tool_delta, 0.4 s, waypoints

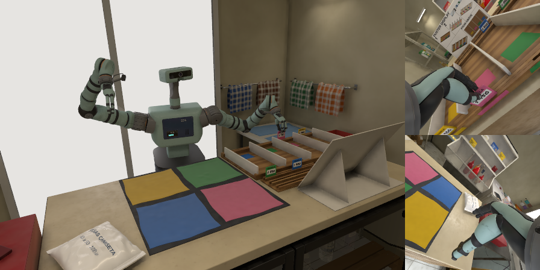R -408 241 1171, 0 100 0, 24 0 -97, 81, tips 13 -10 103, 18 89 104, 3 90 105. L 459 516 1601, 8 100 -5, -47 8 88, 1, tips 13 -32 105, 18 -45 105, 3 -46 105. Base. Camera 589, -2 31 95, 100 5 0

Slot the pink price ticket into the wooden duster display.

R500500500500500500500 L500500508500500500499t501494498i500503499m500502499
